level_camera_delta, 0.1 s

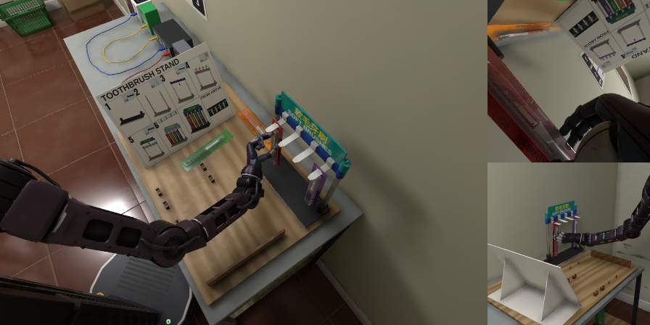R 63 693 496, 79 -23 57, -58 3 81, 23, tips 13 20 104, 20 59 106, 5 50 105, -9 36 47, -18 35 42. Base. Camera 893, -3 86 51, 100 4 0

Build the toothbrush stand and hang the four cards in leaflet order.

R500501500500500500485t503520494i499487497m499490496r500500500l500500500 B500500500
